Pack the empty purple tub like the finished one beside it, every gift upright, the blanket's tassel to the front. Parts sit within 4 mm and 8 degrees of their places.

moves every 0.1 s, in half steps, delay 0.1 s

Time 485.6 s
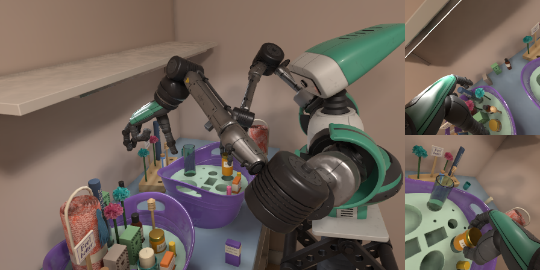C522 R515624499500600501481499598035t515521624i524571625m506571625r490543556l478541551e556541540 L461576424500600500594500467096t515512623i524395624m506394625r490460566l478461560e523562348

hold
hold
R500500500
R500504498
R500512498
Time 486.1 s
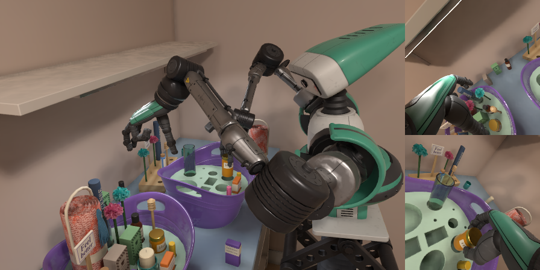C522 R516624499500600501481499598035t515521624i524571625m506571625r490543556l478541551e556541541 L461576424500600500594500467096t515512623i524395624m506394625r490460566l478461560e523562348

R500516500
R502520500
R502524500
R500532500
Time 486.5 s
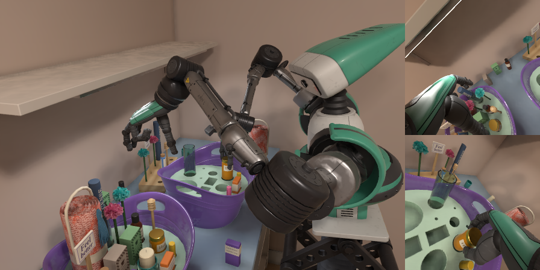C522 R516627498500600501481499598035t515522624i524571625m506571625r490543556l478541551e555542540 L461576424500600500594500467096t515512623i524395624m506394625r490460566l478461560e523562348

R500538500
R500532500
R502520500
R502508500
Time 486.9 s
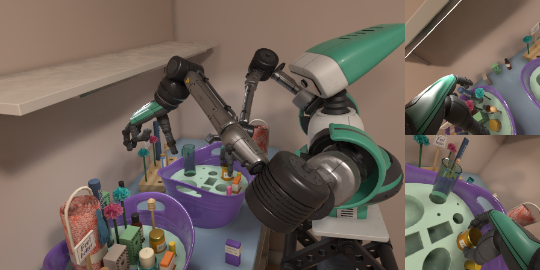C522 R516635498500600501481499598035t515522624i524571625m506571625r490543556l478541551e551545539 L461576424500600500594500467096t515512623i524395624m506394625r490460566l478461560e523562348

hold
Ri498490498m501492497
hold
hold
